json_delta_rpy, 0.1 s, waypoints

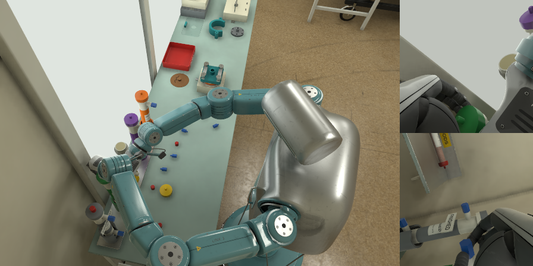R 605 236 229, 49 37 -79, -18 93 32, 2, tips 22 35 104, 19 58 107, 6 46 62. L 632 229 281, 1 0 -100, -98 22 -1, 43, tips 12 -23 123, 21 -80 126, 3 -82 126. Base. Camera 194 563 1254, 18 -52 -83, -93 -36 3

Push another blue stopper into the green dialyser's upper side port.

{"right": {"position": {"x": 12.0, "y": -3.7, "z": -1.1}, "rotation": {"roll": 0.1, "pitch": -0.3, "yaw": -0.9}, "grip": 0.00, "thumb": {"thumb_x": -0.3, "thumb_y": 22.9, "thumb_z": -13.1}, "index": {"index_x": 4.7, "index_y": -23.0, "index_z": -15.8}, "middle": {"middle_x": 0.0, "middle_y": -1.0, "middle_z": 0.8}}, "left": {"position": {"x": -4.9, "y": -4.0, "z": -0.5}, "rotation": {"roll": -0.1, "pitch": 0.5, "yaw": -0.1}, "grip": 0.30, "thumb": {"thumb_x": 6.2, "thumb_y": -29.9, "thumb_z": -9.6}, "index": {"index_x": 0.0, "index_y": 27.8, "index_z": -6.4}, "middle": {"middle_x": 1.3, "middle_y": 19.2, "middle_z": -4.4}}, "base": {"forward": 0.0, "left": 0.4, "turn_left": 0.0}}
